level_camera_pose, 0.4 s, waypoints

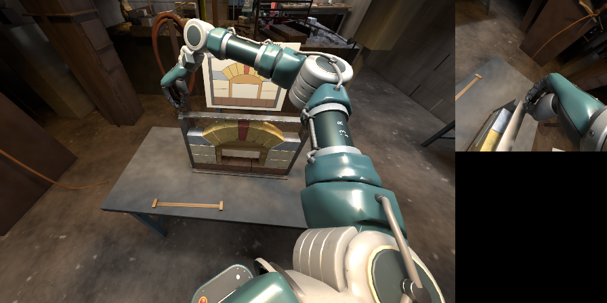R -175 298 489, 0 100 0, -100 0 5, 6, tips 16 35 124, 21 55 125, 3 58 126, -13 52 121, -28 54 109. Base. Camera 681, 0 75 66, 100 0 0
R456575372500600500400500505006t500500500i500500500m500500500r500500500l500500500 B500500500

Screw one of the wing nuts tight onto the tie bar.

R456575373500600500400500505000t496514495i499495498m501492496r501497500
